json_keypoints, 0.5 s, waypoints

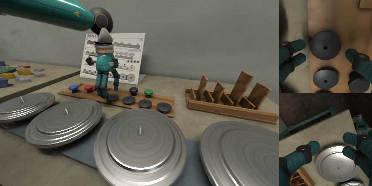R 304 -429 281, 0 0 -100, -94 35 0, 33, tips 0 -17 145, 12 33 146, -12 33 146. L 501 261 40, 0 0 -100, 100 2 0, 58, tips 0 38 145, 12 -36 146, -12 -37 147. Base. Head 19 29. Camera 193 30 235, 83 29 -48, 33 -94 0
{"right": {"points": [304.9, -429.6, 401.3, 329.3, -438.6, 281.2, 279.5, -420.1, 281.4], "thumb": [0.0, -17.2, 145.4], "index": [11.5, 33.0, 146.5], "middle": [-11.5, 33.0, 146.4]}, "left": {"points": [500.3, 260.8, 160.2, 539.7, 261.9, 40.4, 461.9, 260.7, 40.1], "thumb": [0.0, 38.2, 145.2], "index": [11.5, -36.5, 146.4], "middle": [-11.5, -37.1, 146.8]}, "base": [0.0, 0.0, 0.000], "head": [0.336, 0.506]}

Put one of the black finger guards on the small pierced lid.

{"right": {"points": [305.0, -429.6, 401.3, 329.9, -438.8, 281.2, 279.2, -419.9, 281.4], "index": [11.5, 33.5, 146.9], "middle": [-11.5, 33.0, 146.3]}, "left": {"points": [500.1, 260.5, 139.7, 539.8, 261.5, 19.9, 461.9, 260.3, 19.4], "thumb": [0.0, 38.5, 145.2], "index": [11.5, -37.3, 146.3], "middle": [-11.5, -36.6, 146.1]}, "base": [0.0, -0.1, 0.000], "head": [0.333, 0.505]}
